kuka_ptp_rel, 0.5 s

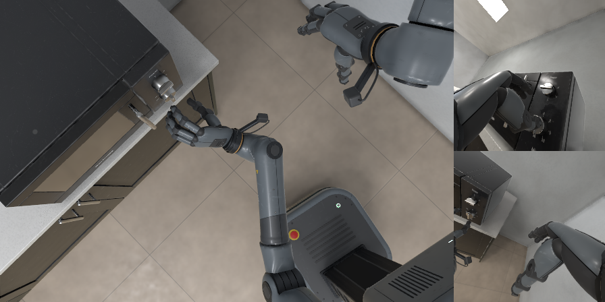R joints 91 49 -48 87 -113 96 -129, 584 -33 308, 0 0 -100, 100 0 0, 96, tips 17 -13 122, 29 106 124, 6 107 125, -18 107 121. L joints 18 13 -23 89 88 67 -38, 693 239 79, 98 22 -1, 15 -71 -69, 52, tips 17 -12 123, 27 -81 125, 6 -81 125, -15 -79 121. Torso joints 704. Camera 470 253 978, 9 -5 -99, -54 -84 0

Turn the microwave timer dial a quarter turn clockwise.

R: PTP_REL {A1 0.10, A2 -0.04, A3 0.01, A4 0.17, A5 0.01, A6 0.13, A7 0.16}
L: PTP_REL {A1 9.06, A2 -0.48, A3 -1.24, A4 -17.23, A5 -0.01, A6 1.80, A7 9.42}
L: GRIP(52.5)
